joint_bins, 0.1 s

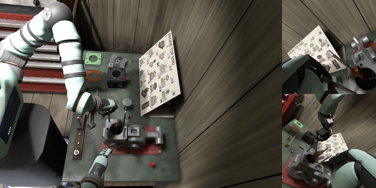R joints 65 76 -23 112 135 -82 7, 474 -186 1081, 7 20 -98, 37 91 21, 81, tips 13 -10 103, 18 89 104, 3 90 105. L joints 145 36 -114 109 120 -89 151, 486 36 1020, 3 2 -100, -85 -53 -4, 0, tips 15 -31 90, 15 -46 92, 5 -37 55. Torso joints 189. Base. Camera 511 -332 1797, 12 51 -85, 99 -2 13

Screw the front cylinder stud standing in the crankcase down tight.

127 128 128 128 128 128 128 255 128 128 128 128 128 128 128 128 128 114 147 141 139 100 145 85 0 128 128 128 128 128 128 128 128 127 128 128 128 128
